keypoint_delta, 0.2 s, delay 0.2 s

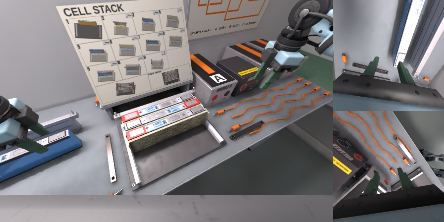R 362 274 381, 0 100 1, -7 1 -100, 50. L -367 326 159, -1 100 2, -48 -2 88, 52. Base. Head 0 50. Camera 461, 0 77 64, 100 0 0

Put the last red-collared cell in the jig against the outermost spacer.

R500500500 L404512486501502494502498495 B500500500
